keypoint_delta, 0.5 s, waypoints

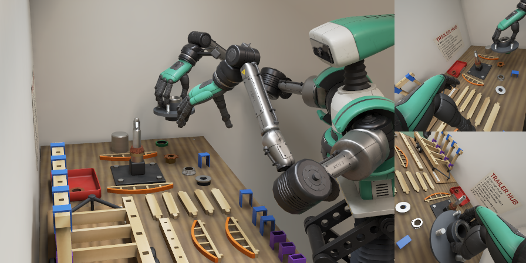R -63 482 1768, -4 100 2, -74 -1 -67, 46, tips 16 17 124, 22 78 126, 3 78 126, -12 70 122, -27 82 109. L 32 428 1404, 9 96 25, 95 -1 -31, 96, tips 15 12 123, 21 -106 124, 4 -106 125, -13 -107 122, -28 -104 102. Base. Camera 1541, 1 31 95, 100 -2 0

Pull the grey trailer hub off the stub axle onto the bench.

R572599574476499500513500506t505553476i498466489m502482494l500498500 L502499499500500500500500500 B500500500
